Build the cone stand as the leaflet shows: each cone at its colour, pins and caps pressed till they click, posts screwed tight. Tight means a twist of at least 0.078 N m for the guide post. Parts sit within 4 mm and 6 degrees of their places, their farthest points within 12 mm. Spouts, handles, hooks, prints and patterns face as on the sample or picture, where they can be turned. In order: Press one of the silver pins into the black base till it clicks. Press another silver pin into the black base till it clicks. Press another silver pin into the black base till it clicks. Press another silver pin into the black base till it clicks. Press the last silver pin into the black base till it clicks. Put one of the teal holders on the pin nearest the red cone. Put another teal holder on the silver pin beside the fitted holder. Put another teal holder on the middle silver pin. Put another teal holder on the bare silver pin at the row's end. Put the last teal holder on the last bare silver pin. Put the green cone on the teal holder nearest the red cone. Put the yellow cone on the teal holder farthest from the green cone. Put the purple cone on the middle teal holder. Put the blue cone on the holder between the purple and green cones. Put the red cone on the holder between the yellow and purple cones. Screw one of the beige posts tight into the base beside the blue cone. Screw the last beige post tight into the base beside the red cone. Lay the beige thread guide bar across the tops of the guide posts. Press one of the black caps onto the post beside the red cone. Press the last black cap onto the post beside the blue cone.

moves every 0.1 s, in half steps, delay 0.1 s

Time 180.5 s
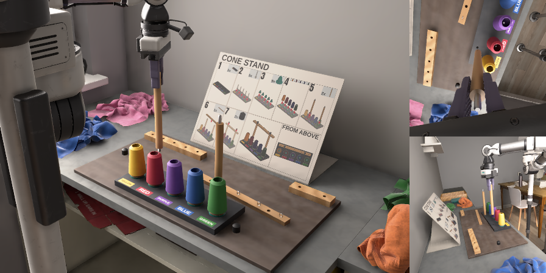C525 R476597532500600500481500402018e392541498

hold
R500516500
R500534503
R500554503
R501562501
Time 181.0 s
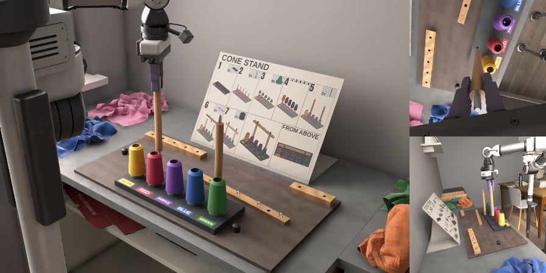C525 R476600533500600500481500402018e392542499

R500558500
R500546500
R500534500
R500524500
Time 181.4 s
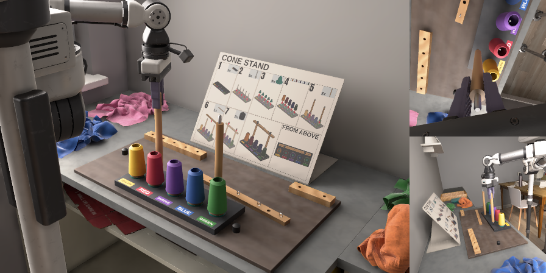C525 R476611533500600500481500402018e391547500

R500518500
R500514500
R500510500
hold
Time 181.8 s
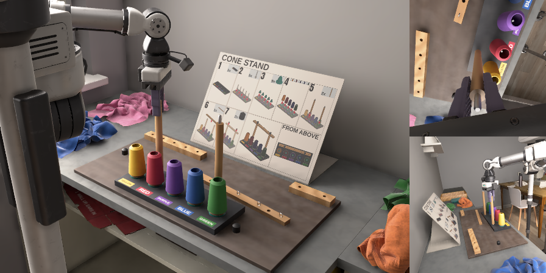C525 R476616533500600500481500402018e391549501

hold
hold
R500504500500548500500
R499506499500596500500e496526504
